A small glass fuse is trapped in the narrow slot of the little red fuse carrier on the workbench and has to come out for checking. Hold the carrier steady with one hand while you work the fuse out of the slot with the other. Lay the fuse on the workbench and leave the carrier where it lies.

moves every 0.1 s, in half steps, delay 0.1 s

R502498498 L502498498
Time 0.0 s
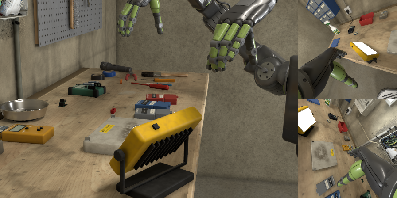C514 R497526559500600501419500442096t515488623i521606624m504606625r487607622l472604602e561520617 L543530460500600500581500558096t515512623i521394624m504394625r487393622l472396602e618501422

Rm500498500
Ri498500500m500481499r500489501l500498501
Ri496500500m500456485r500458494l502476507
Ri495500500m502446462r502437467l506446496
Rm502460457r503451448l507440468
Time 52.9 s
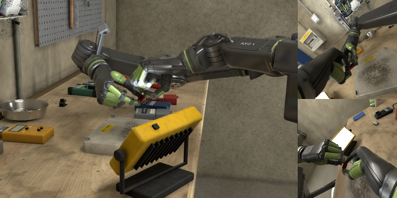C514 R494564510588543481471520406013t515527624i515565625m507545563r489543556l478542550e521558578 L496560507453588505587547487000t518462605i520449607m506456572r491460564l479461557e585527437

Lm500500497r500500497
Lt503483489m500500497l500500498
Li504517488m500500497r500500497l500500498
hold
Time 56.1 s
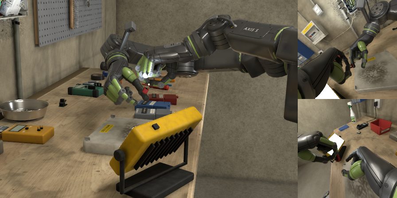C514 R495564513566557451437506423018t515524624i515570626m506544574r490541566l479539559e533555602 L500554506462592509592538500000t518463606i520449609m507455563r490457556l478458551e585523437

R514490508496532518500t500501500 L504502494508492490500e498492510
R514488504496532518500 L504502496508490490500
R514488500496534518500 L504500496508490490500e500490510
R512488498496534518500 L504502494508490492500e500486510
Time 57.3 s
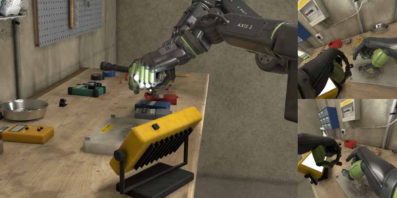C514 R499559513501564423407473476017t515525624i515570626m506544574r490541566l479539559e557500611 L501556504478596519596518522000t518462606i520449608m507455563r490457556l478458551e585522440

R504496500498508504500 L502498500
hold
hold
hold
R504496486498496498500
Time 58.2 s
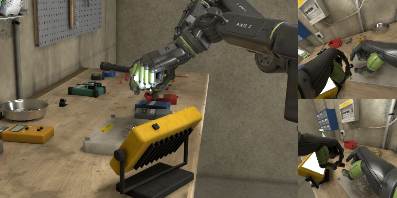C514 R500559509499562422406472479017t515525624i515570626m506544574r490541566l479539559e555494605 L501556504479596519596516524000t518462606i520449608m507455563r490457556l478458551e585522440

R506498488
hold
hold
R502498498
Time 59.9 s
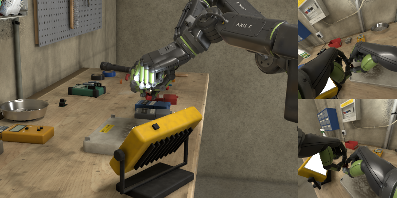C514 R501559506500562422406473478003t515532625i516557627m506544574r490541566l479539559e553493603 L501557504479596519596516524000t518462606i520448608m507455563r490457556l478458551e585522440

Rt505538482i508466480m500500497l501500497
Rm500500497r500500497
Rt505536482i507466480m500500497r500500497l501501498
Rm500500497l500500498
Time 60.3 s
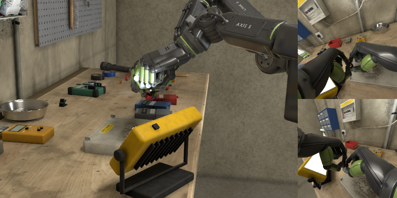C514 R501559506500562422406473478000t515535624i516555626m506544571r490541563l479539557e553493602 L501556504479596520596516524000t518463606i520449608m507455563r490457556l478458551e585522440

Rm500500497r500500497l500500498
Rm500500497l500500498
Rm500500497r500501497l500501498 Lt502487493i502512491
Lt503481488i503518486l500500501
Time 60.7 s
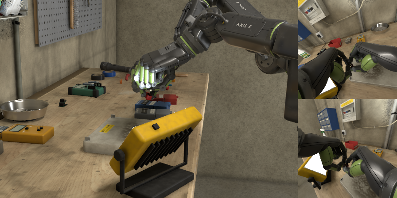C514 R501559506500562422406473478000t515535624i516555626m506544567r490540559l479540554e553493602 L501556504479596519596516524000t518463606i520449608m507455563r490457556l478458551e585522440

Rm500500497r500501498l500501498 Lt503480487i504519485
hold
Lt503480486l501500500
Rm500501499r499501499l500501499
hold
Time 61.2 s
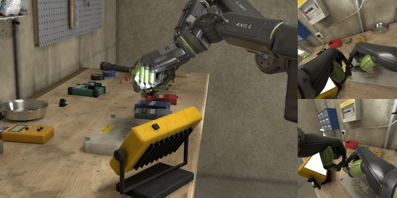C514 R501559506500562422406473478000t514535624i517555626m506545563r490542556l478541551e553493602 L501556504479596520596516524000t518463606i519448608m507455563r490457556l478458551e585522440

L504496498
L504494496
L504492496
L506488496e504486500
L508486494e506478500
L508482494e508476498
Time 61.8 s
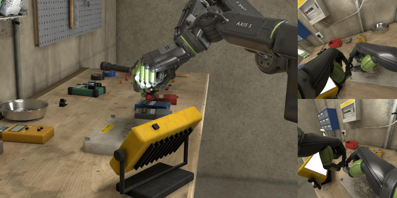C514 R501559506500562422406473478000t515535624i517555626m506545563r490542556l478542551e553493602 L502556504479596520596516524000t518463606i519449609m507455563r490457556l478458551e585521440

L510478494e508476500
L510474494e508480498
L510474494i505519482e506486496
L510472494e506488496
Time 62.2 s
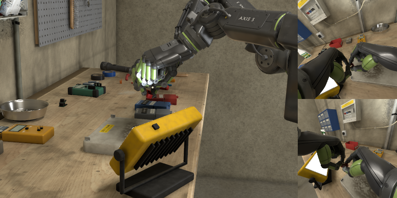C514 R501558506500562421406472478000t516535624i517555626m506545563r490542556l478542551e553493603 L503554503479596519596516524000t518462607i519448609m507455563r490457556l478458551e586517440

L510472492e506488496
L510470492
L510466492
L512466492
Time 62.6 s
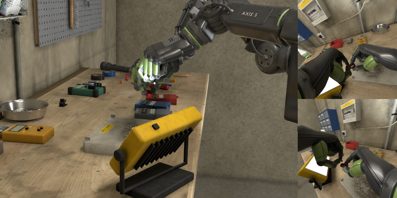C514 R501558506500562421406472478000t516535624i517555626m506545563r490542556l478542551e554493603 L504551502479596519596516524000t519462607i519448609m507455563r490457556l478458551e587515439

L512466492
L512472494e508482498
Rt508535483r500501500 L510480494e508480500
L508486496e506486500
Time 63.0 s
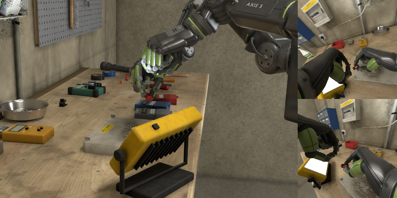C514 R500559506500562422406473478000t511536624i517555626m506545563r490542556l478542551e553493603 L505545501479596519596516524000t519462607i519448609m507455563r490457556l478458551e589512437

Le502496502
hold
Rt512535483
hold
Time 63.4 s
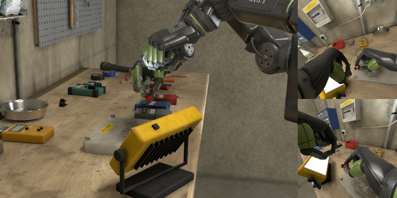C514 R501559506500562422406473478000t511536624i517555626m506545563r490543556l478542551e553493603 L506544500479596519596516524000t519462607i519448609m507455563r490457556l478458551e590510437

hold
hold
L504498500
hold
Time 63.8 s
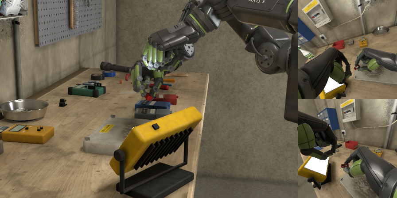C514 R501559506500562422406473478000t512535624i517555626m506545563r490543556l478542551e553493603 L506544500479596519596516524000t519462607i519448609m507455563r490457556l478458551e590510437

hold
R498498514t510530486i505471485 L510500506t502484489i504517486
R493498532500504498500t510526489i504475488 L518502512t502486491i504515488
R487498552498508496500t509524490i504477489 L528504519500502498500t501488492i503513489
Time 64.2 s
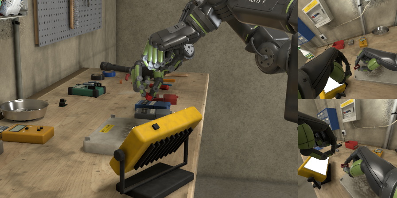C514 R500559507500563422406473478000t514535624i517555626m506545563r490543556l478542551e554494604 L506544501479596520596516524000t519462607i519448609m507455563r490457556l478458551e590510437

R483500566498510492500t506522492i504479491 L534510523t501489493i503512490
R480502578498512490500t502520493i504481492 L536520523500502496500t501490494i503511491
R476504588498516488500t499519493 L537528525500504494500t501491495
R474506593498518484500t498518493 L533536525500504494500i502510492e496504506
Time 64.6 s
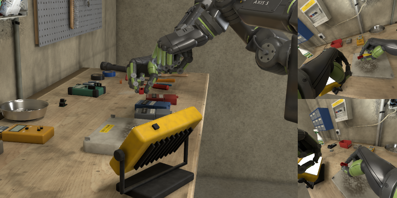C514 R496560521498561421404478486001t521535624i518556626m506545563r490543556l478542551e562501615 L513547505481596520596515522000t519463606i519448609m507455563r490457556l478458551e590510437

R474508593498520484500t503517494i493480491 L530542521498504494500i502509493
R474508593498522484500t509515495i491482491 L526546517498506494500t500492496
R474510591498522482500t512514495 L522548514498506494500
R474512591496524482500t510517494i502484493 L518550510498506492500
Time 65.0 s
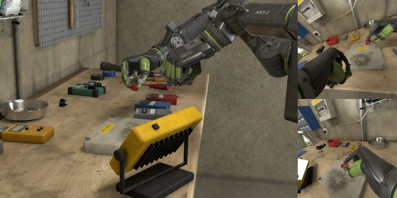C514 R490562542493560421401489501001t514535624i517556626m506545563r490543556l478542551e573511624 L519556510486597520598511519000t519463606i520448608m507455563r490457556l478458551e589512437

R474514591496524482500t502518494i502486495 L516552510500504492500
R474518591498522482500t497517494e520510508 L514554508500504494500
R474520591498522482500t497517494 L512554506498506494500
R474526589498520484500t497515495i503483494 L510554504498506494500
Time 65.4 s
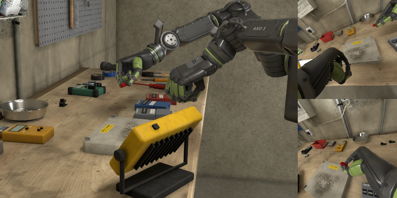C514 R483565562487560421402504518001t522535624i516557626m506545563r490543556l478542551e579516628 L522568513492598519599505515000t519463606i520448608m507455563r490457556l478458551e587518438

R474530585498520486500 L508554504500504496500e486552502
R474540581498518488500 L506554504500504496500e486566500
R476548578498516488500 L504554502500504496500e488568502
R481554566500510492500 L502550500498502496500e492554504
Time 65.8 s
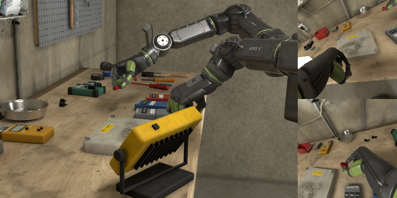C514 R477573582482560422407515532001t520535624i516557626m506545563r490543556l478542551e580520629 L524580514496598519599502511000t519463606i520448608m507455563r490457556l478458551e584528437

R485556552502506496500 L504546500e494546506
R489554532t498515495i503482493 L504540500e496546504
R496548518500502498500e490522500 L504530500e498538504
R498538508e490530502 L502522498e498528504
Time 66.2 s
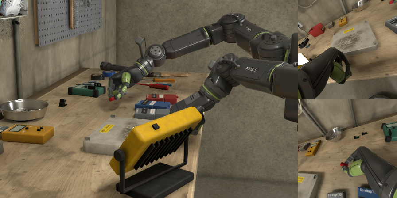C514 R474585594481560423409519537001t519535624i516557626m506545563r490543556l478542551e577528630 L524590515498598518599500510000t519463606i520448608m507455563r490457556l478458551e583539438

R500528502e496530504 L502516498e498524502
R500512498
R502502498502500500500
hold
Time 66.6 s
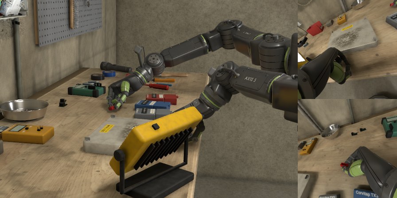C514 R473592595481560422409520537001t517535624i516557626m506545563r490543556l478542551e576533631 L524594514498598518599500511000t519463606i520448608m507455563r490457556l478458551e583544437

hold
Rt499515495
hold
hold
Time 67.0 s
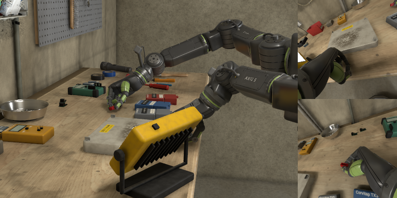C514 R473592595481561423409519537001t517535624i516557626m506545563r490543556l478542551e576532630 L524594514498598518599500511000t519463606i520448608m507455563r490457556l478458551e583544438

L500498498
hold
hold
hold
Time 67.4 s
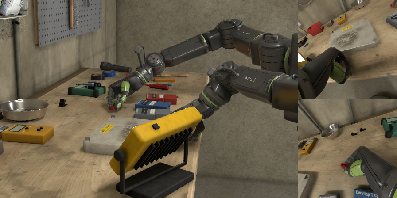C514 R473592595481561423409519537001t515535624i516556626m506545563r490543556l478542551e576532630 L524594514498598518599500511000t519463606i520448608m507455563r490457556l478458551e583544438

R502498498502494506500
R502498500506486514500
R502498500508478520500
R502500500510476522500e508562502 Le500500504
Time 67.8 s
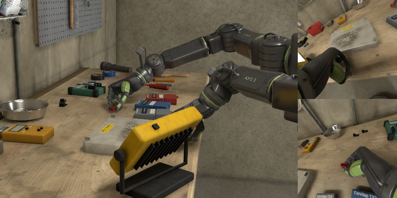C514 R473592595482561423406512531001t515535624i516556626m506545563r490543556l478542551e576536631 L524594514498598518599500511000t519463606i520448608m507455563r490457556l478458551e583544438

R502502498508482518500
R502502496504492510500
R502504498502498502500
R502504498
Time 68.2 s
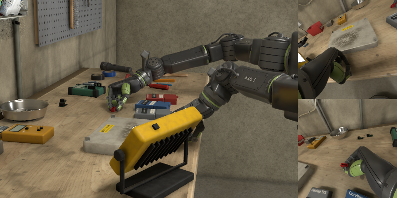C514 R473593595484563424402501521001t515535624i516556626m506545563r490543556l478542551e578545631 L524594514498598518599500511000t519463606i520448608m507455563r490457556l478458551e583544438

R502496498500500500500
R502496498
hold
hold
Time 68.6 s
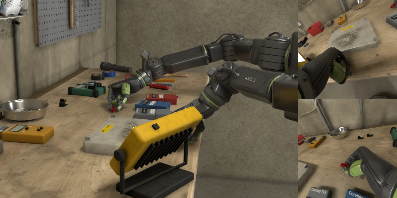C514 R473593595484563424402501521001t515535624i516556626m506545563r490543556l478542550e578545631 L524594514498598518599500511000t519463606i520448608m507455563r490457556l478458551e583544438

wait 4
R502496500
hold
hold
hold
Rt500508498i502490497 L502500498
Rt501500500i500499500 L502504498
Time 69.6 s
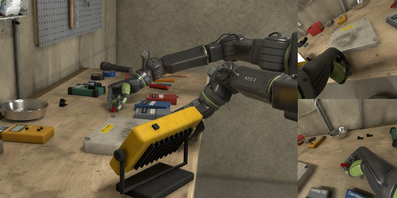C514 R473593595484563424402501521001t515535624i516556626m506545563r490543556l478542551e578545631 L524594514498598518599500511000t519463606i520448608m507455563r490457556l478458551e583544438

Rt500498500i500502500 L502508498
Rt500496500i499504500 L502508500e500516504
Rt500491500i499512499m500500502r500499502l500499501 L502508500e500524506
Rt500491500i499511499m500500504r500500504l501498505 L502506498e500522506
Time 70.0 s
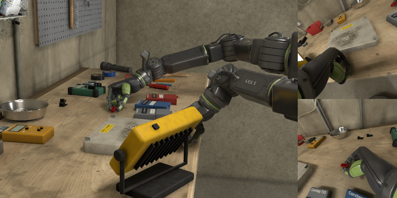C514 R473593595484563424402501521007t515531625i516560626m506545563r490543556l478542551e578545631 L524596514498598518599500510000t519463606i520448608m507455563r490457556l478458551e584545438

Rt500496500i499507499m500499507r500499504l500499504 L502506498e500520506
Ri500501500m500499503r500499503l501498504 L500508498
Rt500502500i500499500m500498505r500497504l500499505 L502498498
Rr500498504l501499506 Lt499493497
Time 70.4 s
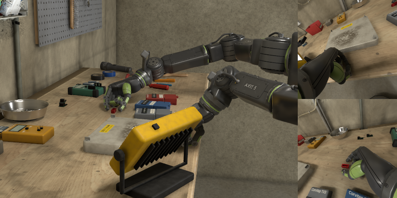C514 R474593595484563424402501521017t515525625i515569626m506544569r490541561l479539556e578545631 L524597514498598518599500511000t519463606i520448608m507455563r490457556l478458551e584549438

hold
Rm500500502r500500502
Rm500501502
Rl500501501
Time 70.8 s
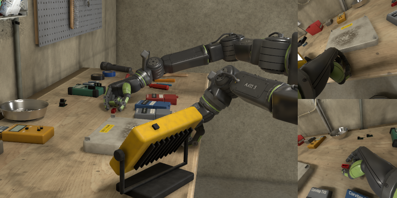C514 R473593595484563424402501521014t515526625i515569626m506542572r490540565l479538560e578545631 L524597514498598518599500511000t517463607i520449608m507455563r490457556l478458551e584549438

hold
Rm500501501
hold
hold
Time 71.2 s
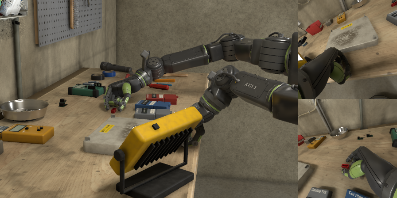C514 R473593595484563424402501521015t515526625i515568626m507543574r490540566l479539561e578545631 L524597514498598518599500511000t517463607i520449608m507455563r490457556l478458551e584549438

R502486498t500496500i500503500l499501500 Lt501495497i501506496
R502472498 Lt500499499i500501499
R504456500l500500499 Lt500502500i500498500
R510444500 L502496498t500504500i500496500
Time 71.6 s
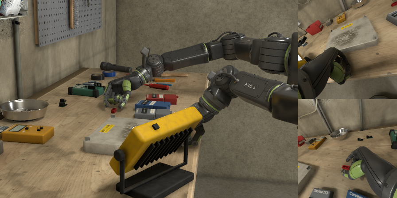C514 R473589595484563424402501521020t515523625i515571626m507544574r490540566l478540560e578543631 L524597514498598518599500511000t518464606i520448608m507455563r490457556l478458551e584549438

R518432504 L502486498t500507500i499491500m500500501r500500501l500500501
R524426506 L502472498t500508501i498487500m500501505r500501502l500502503
R530424511 L504458496t500505500i498490500m500502507r500502506l501503504
R534428513 L508446494t500502500m500501507r500501504l500501504
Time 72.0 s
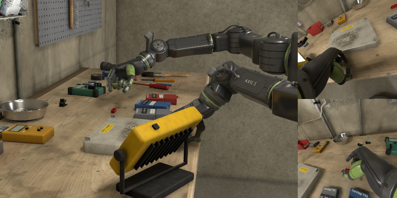C514 R477575597484563424402501521020t515522625i515571626m507544574r490540566l479539560e583538632 L524593514498598518599500511010t517471607i519437608m507456566r490458558l478459553e584548438

R534438513 L512434492i499499500m500500506l500500503e500452492
R534448511 L516428488r500500502l500500503e504424488
R528462511 L522424482e510408484
R520474506 L528430481r500500502e516410484
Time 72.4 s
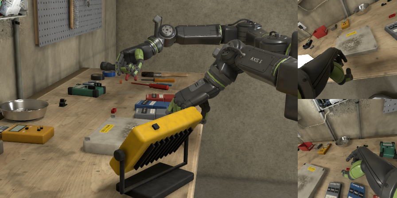C514 R484563600484563424402501521020t515522625i515571626m507544574r490540566l479539560e591533633 L527579512498598518599500511011t517472606i517434608m507457573r490459562l478460557e584537435

R512486502 L528440481r500500502l500500501e520422484
R504492500 L526448481m499500501e520442484
L522460482r500500502e516464486
L516472486r500501501l501501501e512474492
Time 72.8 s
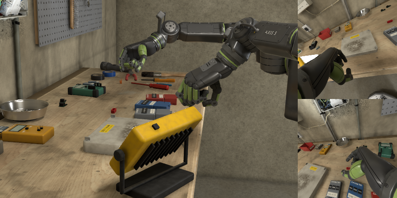C514 R486560601484563424402501521020t515522625i515571626m507544574r490540566l479539560e593532633 L533567509498598518599500510011t517472606i517434608m506457574r490459564l478460559e589521431

L508486492r500501501e506484498
hold
hold
hold
hold
